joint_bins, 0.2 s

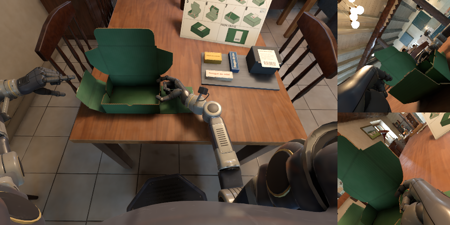R joints 30 -1 -29 91 84 -45 0, 501 -29 830, 17 98 -10, 99 -17 1, 46, tips 17 4 117, 15 87 120, 6 44 74, -10 40 66, -21 39 60. L joints 51 55 -36 37 112 -102 -104, 542 319 865, 30 -67 -68, -8 69 -72, 68, tips 15 10 123, 15 -102 125, 6 -44 74, -10 -40 66, -22 -39 59. Torso joints 494. Base. Head -9 60. Camera 94 -9 1339, 49 -8 -87, -16 -99 0

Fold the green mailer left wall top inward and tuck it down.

128 128 128 128 128 128 128 136 128 128 128 128 127 128 128 128 128 128 128 128 128 128 128 126 123 130 130 130 130 129 125 128 120 128 128 134 128 128 128 128 128 128 128 128 128 128 128 128 128 128 128 128
